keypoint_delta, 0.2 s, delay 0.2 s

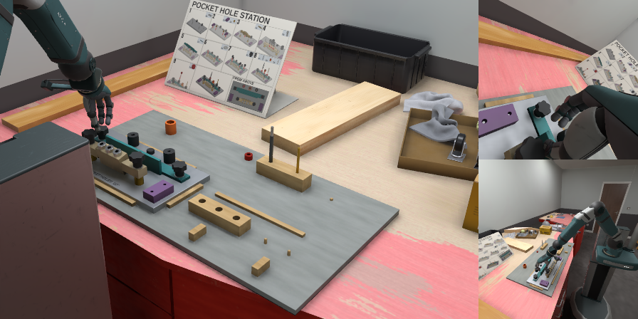R -344 667 1321, 0 100 0, 18 0 98, 31, tips 14 29 123, 23 75 126, 6 75 125. Base. Camera 779, 1 50 87, 100 -1 0

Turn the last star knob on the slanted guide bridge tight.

R482502479499500485500500514t497485502i500500500m500500500 B500500500
